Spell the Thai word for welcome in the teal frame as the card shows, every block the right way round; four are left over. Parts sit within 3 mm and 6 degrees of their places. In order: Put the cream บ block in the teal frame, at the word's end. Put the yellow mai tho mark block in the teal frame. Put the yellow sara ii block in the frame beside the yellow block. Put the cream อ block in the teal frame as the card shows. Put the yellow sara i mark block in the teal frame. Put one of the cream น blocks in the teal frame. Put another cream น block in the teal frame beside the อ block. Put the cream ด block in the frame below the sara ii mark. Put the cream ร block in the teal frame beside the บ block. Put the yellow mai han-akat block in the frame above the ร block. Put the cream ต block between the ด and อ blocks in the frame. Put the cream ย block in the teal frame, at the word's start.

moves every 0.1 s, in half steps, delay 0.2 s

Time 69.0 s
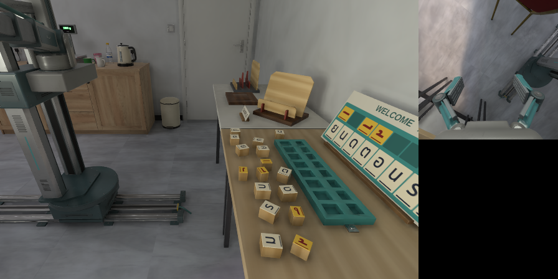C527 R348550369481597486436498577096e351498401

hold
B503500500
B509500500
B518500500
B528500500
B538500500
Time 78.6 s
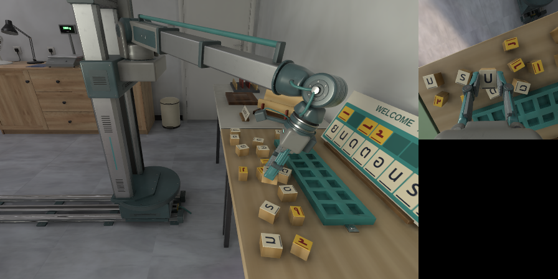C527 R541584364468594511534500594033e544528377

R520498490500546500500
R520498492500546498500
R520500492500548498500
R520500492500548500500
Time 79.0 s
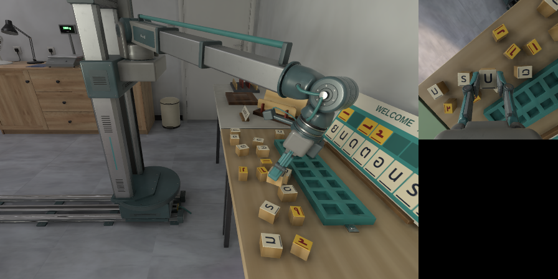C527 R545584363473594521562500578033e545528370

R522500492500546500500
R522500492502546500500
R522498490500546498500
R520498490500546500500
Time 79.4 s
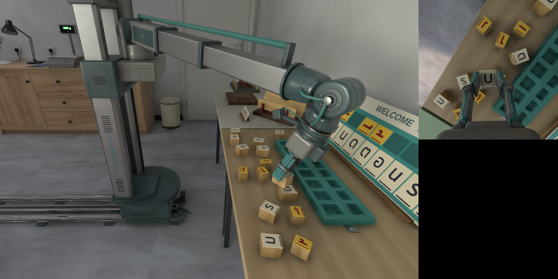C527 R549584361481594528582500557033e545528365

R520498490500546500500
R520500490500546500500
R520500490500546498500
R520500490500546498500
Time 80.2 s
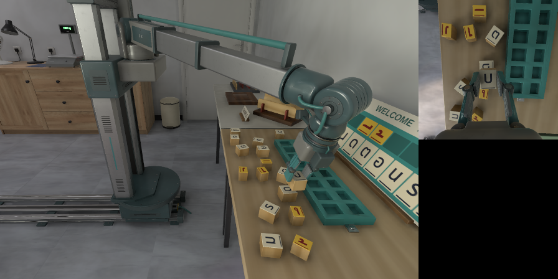C527 R556584358500594534600500502033e542528359

R520500492500548500500
R522500490500548498500
R522500490500546498500
R520500490500546500500
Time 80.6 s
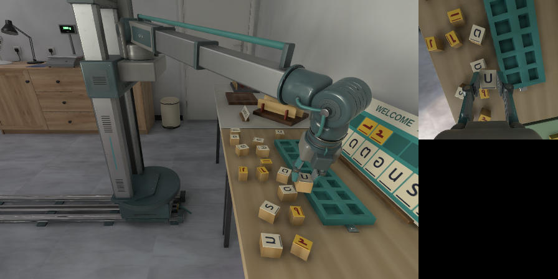C527 R560584356509594533596500472033e540528358

R520500490500546500500
R520500490500546500500
R520500488500546498500
R520500488500546500500
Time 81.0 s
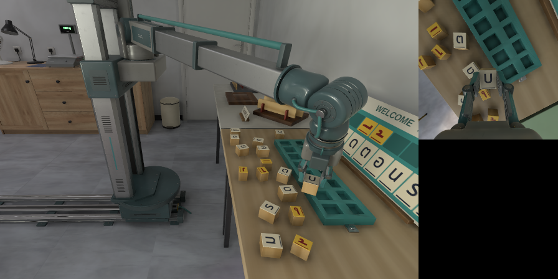C527 R564584354519594529584500446033e539528359

R520500488500546500500
R522500490500546500500
R522500490500546500500
R520502490500546500500
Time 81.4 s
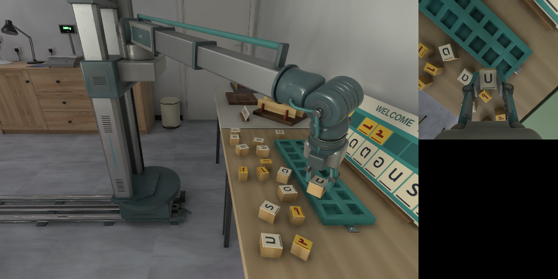C527 R568584352526594522565500424033e539528360

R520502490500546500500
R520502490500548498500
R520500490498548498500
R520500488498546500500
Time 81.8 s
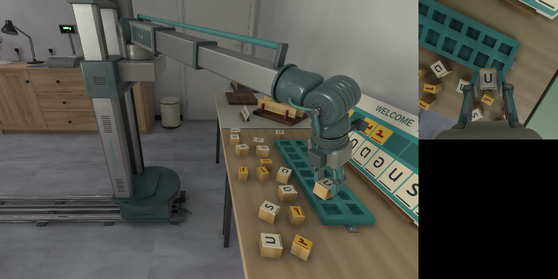C527 R571584351531594515544500410033e539528362

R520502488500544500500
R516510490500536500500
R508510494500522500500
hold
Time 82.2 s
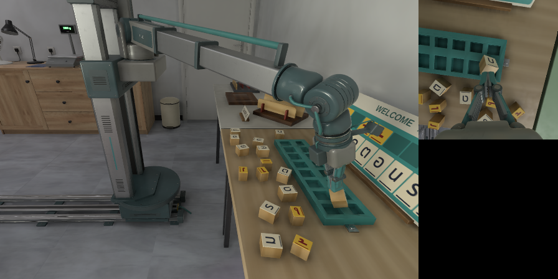C527 R575585348534594504513500401000e541529367

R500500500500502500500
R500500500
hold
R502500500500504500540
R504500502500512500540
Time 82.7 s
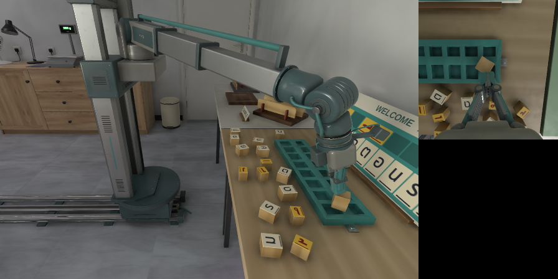C527 R576586348534594502506500400000e542530367

R508500504500522500540
R512500506500532500540
R514500506500540500534
R516500506500544500500
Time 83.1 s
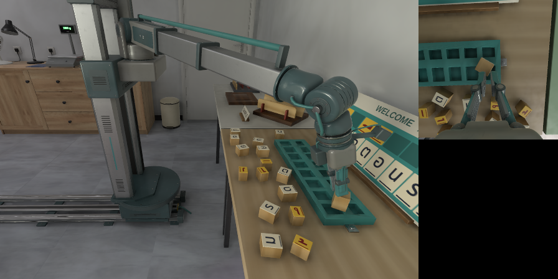C527 R577586348534594499497500400023e543530370

R516500506500544500500
R516500506500544500500
R514500506500542500500
R512500506500538500500
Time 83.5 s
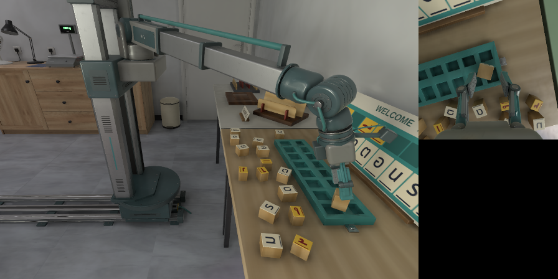C527 R580586350533594490470500404050e546530376

R510504504500530500500
R506516502500518500500
R502526500
R500532500
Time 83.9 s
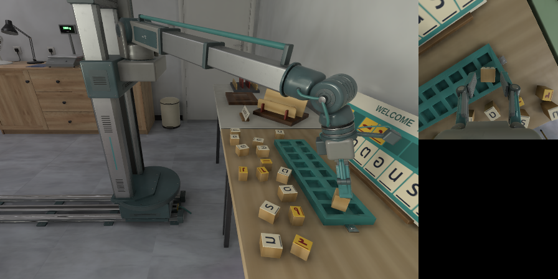C527 R582586351530594484451500413050e549530379

R500528500
R500520500
R500512500
R500506500
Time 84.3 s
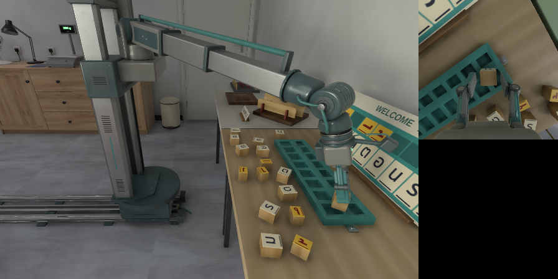C527 R582591351530594482448500414050e549534380

R500502500500500500460
R500500500500500500460
R500500500500500500460
hold
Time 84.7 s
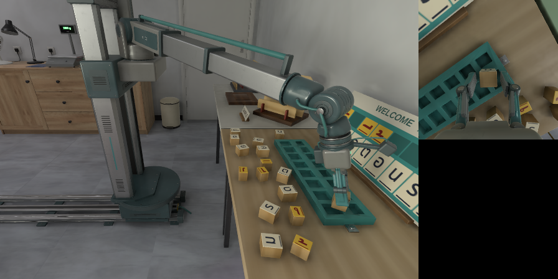C527 R582592351530594482449500414050e549536380

R500502500500500500460
R500502500500500500466
hold
hold
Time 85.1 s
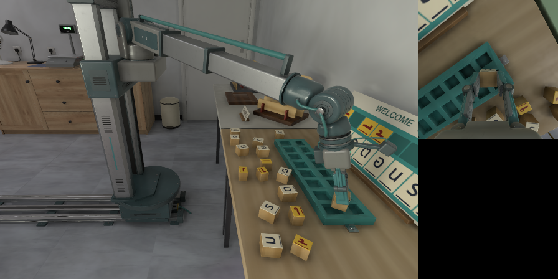C527 R582592351530594482449500414033e549536380

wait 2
R500482500
R496464500
R482454506500494500500
R460462515500488500500
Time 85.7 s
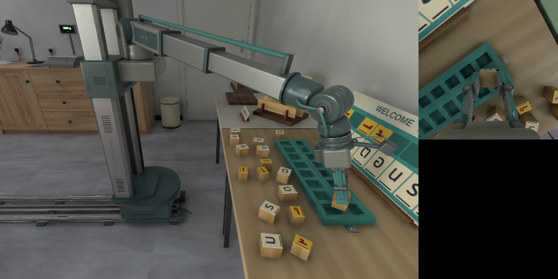C527 R582590351530594482449500414033e549533380

R427476527500478500500
R397488534500470500500
R379496542500464500500
R373500544500462500500
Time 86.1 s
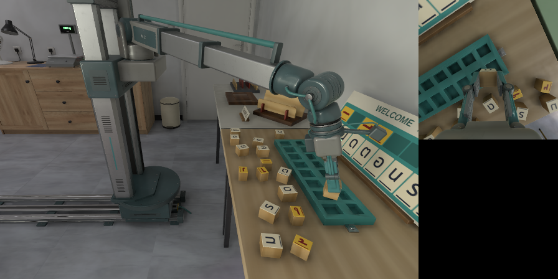C527 R573585354531594485457500410033e543529381

R373500546500460500500
R377504544500462500500
R395516536500468500500
R422532527502476502500
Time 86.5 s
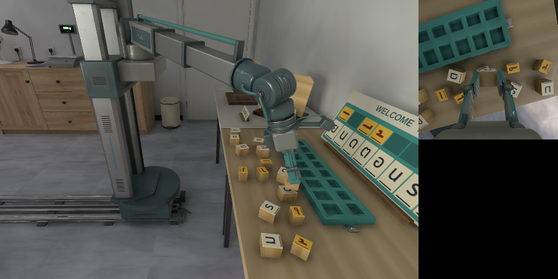C527 R548585363534594493482500402033e515528387

R456548515502486502500
R482556508
R496548502
R500532498
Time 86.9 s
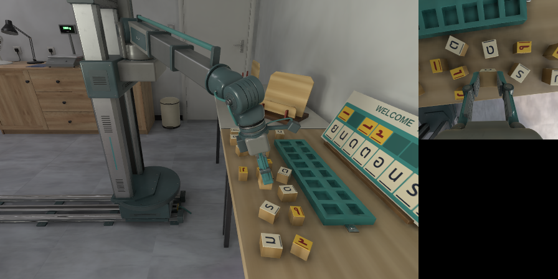C527 R537591366534594498493500400033e505532389

R500520498
R500514500
R500510500
R500508500500500500517
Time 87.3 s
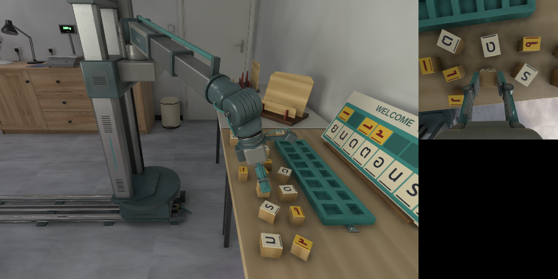C527 R537597366534594498493500400033e505539388

hold
hold
hold
hold
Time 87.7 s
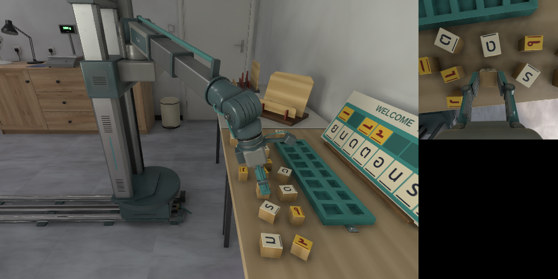C527 R537598366534594498493500400047e505540388

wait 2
R500502500500500508500
R502502500500500518500
R506504500501500530500
R510506500503500538500
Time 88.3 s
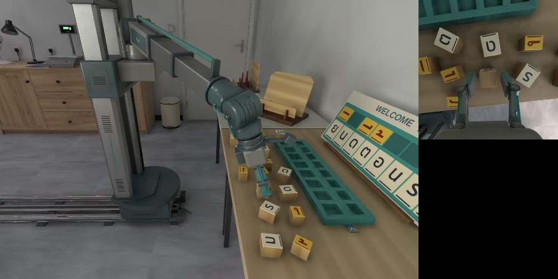C527 R537598366532595498493500400050e507540388

R510508500503500544500
R508508498503500546500
R508508500503500548500
R508508498503500548500
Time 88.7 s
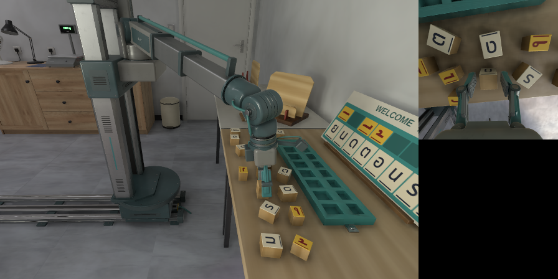C527 R538599366512599499493500400050e518538387

R510508500503500546500
R510506500503500546500
R510506500503500546500
R508506498503500546500
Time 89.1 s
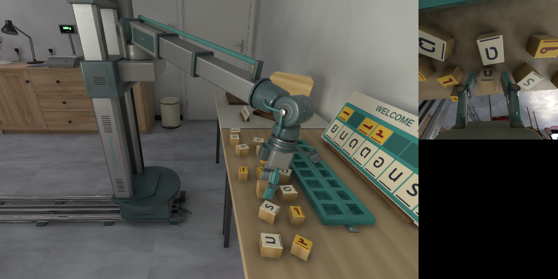C527 R540601366480598502493500400050e539541384

R508504498503500540500
R506502500501500534500
R506502500502500524500
R504502500502500516500
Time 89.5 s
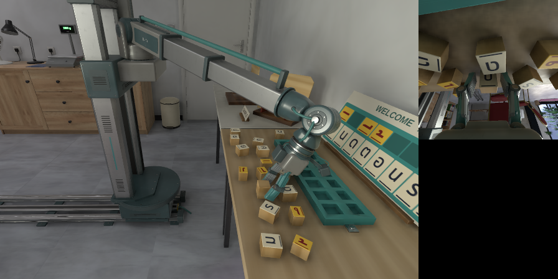C527 R541602366456590503493500400050e550546383

hold
R500502500500500504500
hold
R500500500500500500460
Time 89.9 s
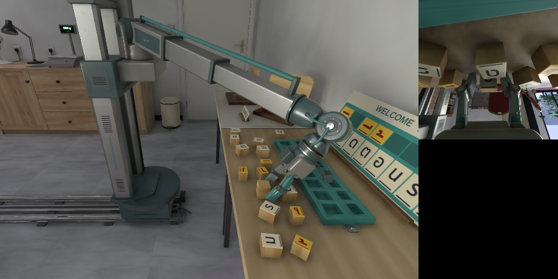C527 R542602366446584504493500400050e557549382

R500500500500500500460
R500500500500500500460
R500500500500500500460
R500500500500500500466
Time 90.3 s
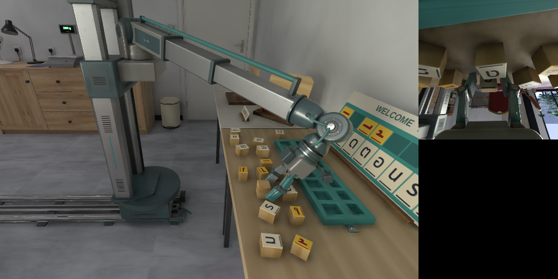C527 R542602366446584504493500400045e557549382

hold
hold
hold
R500466500
R500434500500498498500
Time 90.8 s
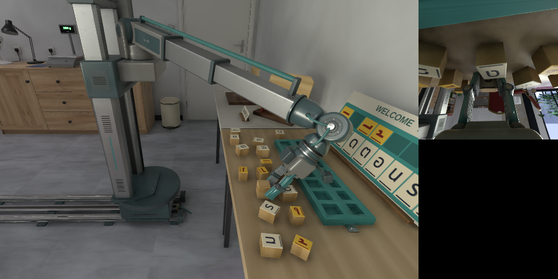C527 R542602366445584504493500400033e557549382

R504420498500498492500
R510430496498500486500
R520452488498500474500
R528466485499498464500
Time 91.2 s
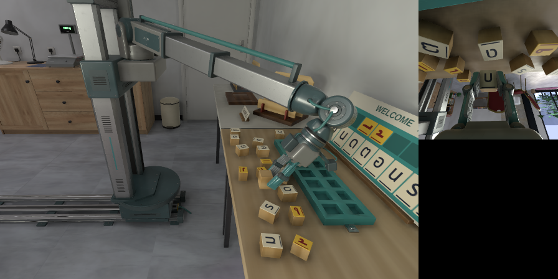C527 R543590366449586503494500400033e556538382

R532478481499498458500
R534484481497498454500
R534486481497498454500
R534488483497498454500
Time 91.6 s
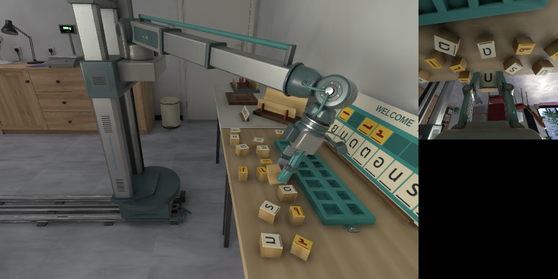C527 R548585362471596502495500400033e549528380

R534490483499498454500
R534492483499498454500
R534492481499498454500
R532492481497498454500
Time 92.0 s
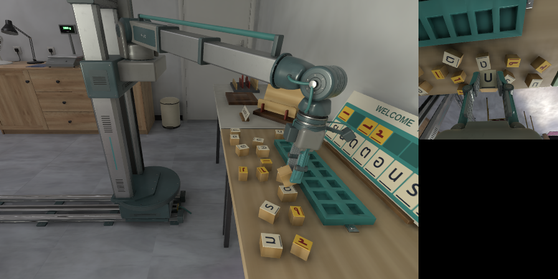C527 R555583359499600500496500400033e540524379

R534494481499498454500
R534498483499498454500
R534500481499498454500
R534502483499498452500
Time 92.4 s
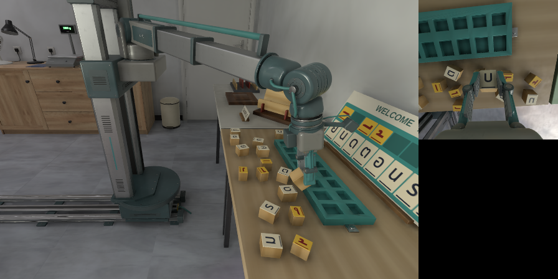C527 R560582356524597500497500400033e533524377

R534504483499498452500
R532506481499498454500
R532506481499498454500
R532506481499496454500
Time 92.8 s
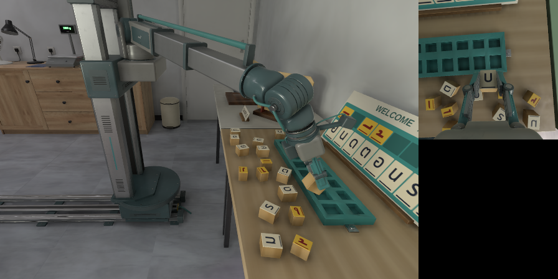C527 R567583352554584500499500400033e523532374

R532508483501496454500
R532508481501498456500
R528518487501498462500
R520526488501500470500
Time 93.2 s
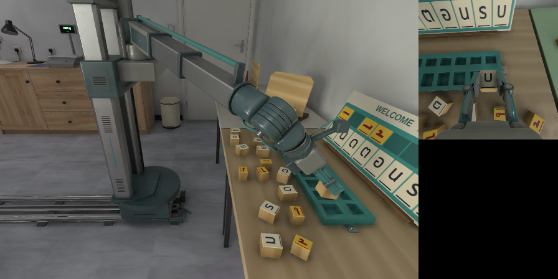C527 R573584349575566501501500400033e518542370

R510534494500500482500
R504536496
R502528500
R500520500
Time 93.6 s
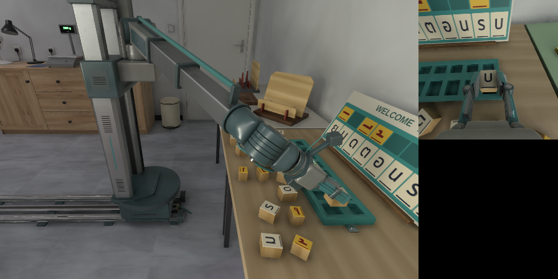C527 R576589348584555501501500400033e516553368

hold
hold
hold
R498502500
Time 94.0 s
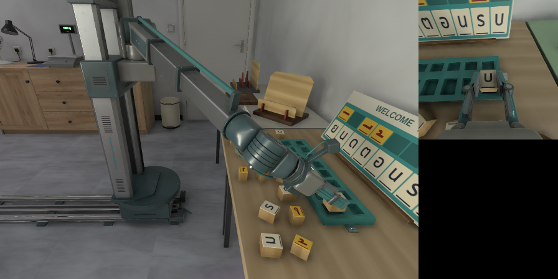C527 R576592348584555501501500400033e516555368

R498506500500498500500
R498512500
R500518500
R500522500
R500522500
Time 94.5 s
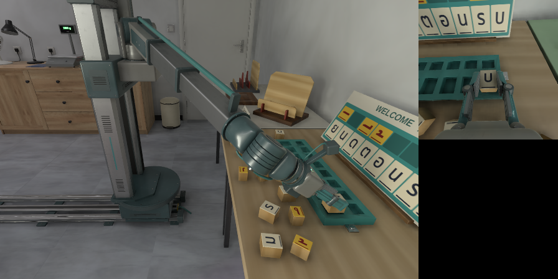C527 R576594348584555502502500400033e516557367

R500516500
hold
hold
hold
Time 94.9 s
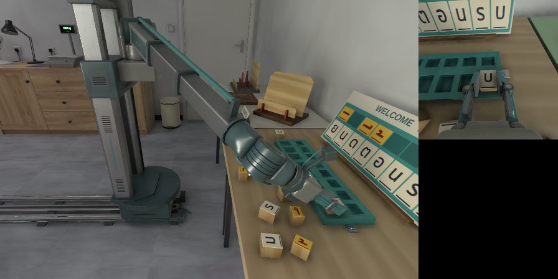C527 R576597348584555502502500400033e516560367

R500500500500500500510
R500500500500500500508
hold
hold
hold
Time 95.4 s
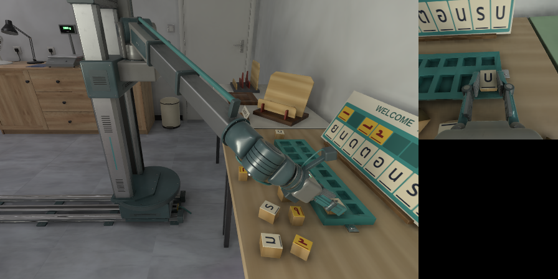C527 R576597348584555502502500400041e516560367

hold
R500488500
R500466500
R494452496500504500500
R486452488500510502500
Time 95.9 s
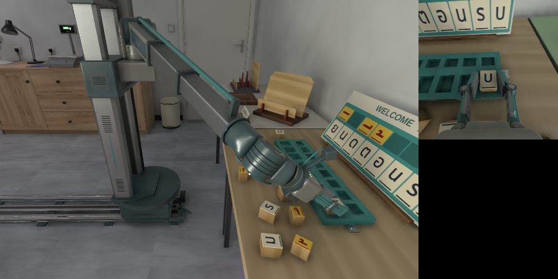C527 R576595348584555502502500400041e516558367

R470466473500518502500
R455482459500528504500
R443492449500538504500
R437496445500542504500
